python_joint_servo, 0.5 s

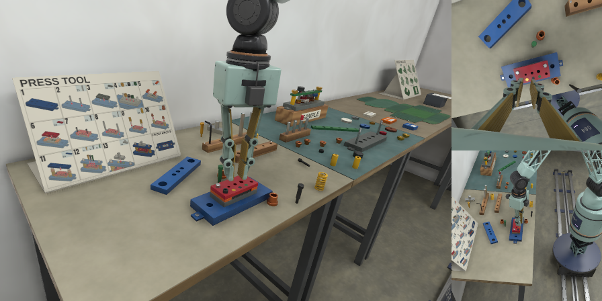R joints -3 27 117 2 38 49, 669 36 965, -3 2 -100, -74 -67 1, 21. Torso joints 73. Base. Camera 491 623 1292, 31 -85 -42, -92 -38 10
arm.servo_j([-0.044, 0.477, 2.036, 0.039, 0.660, 0.853])
arm.gripper.move(0.021)
torso.move(0.073)
base.move(0.000, 0.000, 0.000)

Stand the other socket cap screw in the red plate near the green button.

arm.servo_j([0.203, 0.556, 1.928, 0.105, 0.944, 0.450])
arm.gripper.move(0.029)
